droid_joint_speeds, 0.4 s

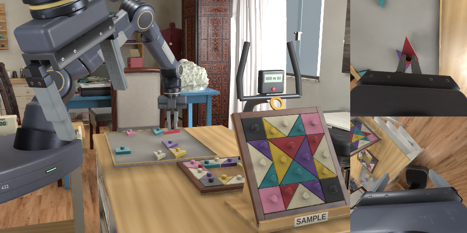R joints 6 43 9 42 -3 96 -3, 603 -236 1125, 0 39 -92, 4 -92 -39, 110. L joints 37 37 -52 86 31 52 22, 210 658 881, 0 1 -100, 90 43 0, 14. Torso joints 531. Base. Camera 919 -591 1197, -48 86 -19, 87 49 -1

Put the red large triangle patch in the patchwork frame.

[0.00, 0.00, 0.00, 0.00, 0.00, 0.00, 0.00, 0.00, -0.33, -0.07, 0.22, 0.11, -0.36, -0.14, -0.62, 0.90, 0.000, 0.000, 0.000, 0.000]
